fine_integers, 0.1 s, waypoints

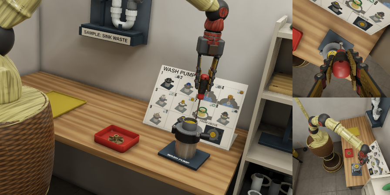R 543 -532 298, -1 1 -100, 44 -90 -1, 30. Base. Camera -635 -738 666, 88 32 -36, 38 -92 11
54284,-53214,29830,-30555,-7010,68,3041,0,0,0

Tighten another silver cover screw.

54439,-53146,29977,-27826,-14437,98,2115,36,-53,1
